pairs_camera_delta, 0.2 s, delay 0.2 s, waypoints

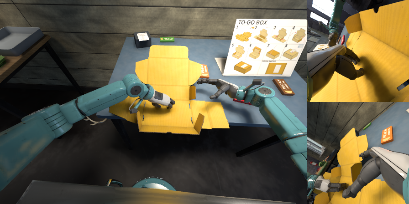R 243 -64 576, -98 18 2, -11 -64 76, 96, tips 15 -21 118, 21 114 121, 5 115 120. L 44 22 613, 8 33 94, -99 -4 10, 28, tips 16 -34 121, 20 -77 125, 4 -76 124. Base. Head 4 54. Camera 1325, 0 -59 -81

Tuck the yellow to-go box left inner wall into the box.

R: position x=+0 y=+0 z=+1 rotation rx=+0.3 ry=+0.3 rz=+0.2 thumb thumb_x=+0 thumb_y=+0 thumb_z=-1 index index_x=+0 index_y=+4 index_z=-3 middle middle_x=+0 middle_y=+0 middle_z=+0 | L: position x=-7 y=+8 z=+11 rotation rx=-0.3 ry=-1.0 rz=+0.4 grip=+34 thumb thumb_x=+0 thumb_y=+29 thumb_z=+3 index index_x=+2 index_y=-7 index_z=+1 middle middle_x=+0 middle_y=-7 middle_z=+1 | base forward=+0 left=+0 turn_left=+0.0 | head pan=+0.1 tilt=+0.0
